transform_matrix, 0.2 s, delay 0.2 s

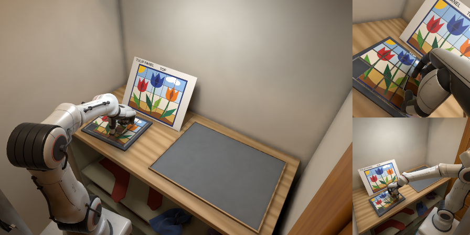R 520 158 50, 0 12 -99, 100 5 1, 24, tips 24 34 155, 24 96 157, 9 64 89, -15 61 80, -31 59 72. Base. Camera -213 -435 858, 73 28 -62, 39 -92 4
matrix: -0.049 0.999 0.001 0.520 0.992 0.049 0.116 0.158 0.116 0.007 -0.993 0.050; gripper: 0.024; thumb: 0.024 0.034 0.155; index: 0.024 0.096 0.157; middle: 0.009 0.064 0.089; ring: -0.015 0.061 0.080; little: -0.031 0.059 0.072
base: 0.000 0.000 0.000

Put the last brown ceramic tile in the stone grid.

matrix: 0.034 0.999 0.013 0.507 0.992 -0.035 0.123 0.255 0.123 0.008 -0.992 0.050; gripper: 0.009; thumb: 0.024 0.041 0.152; index: 0.025 0.088 0.154; middle: 0.009 0.064 0.090; ring: -0.015 0.061 0.079; little: -0.030 0.059 0.073
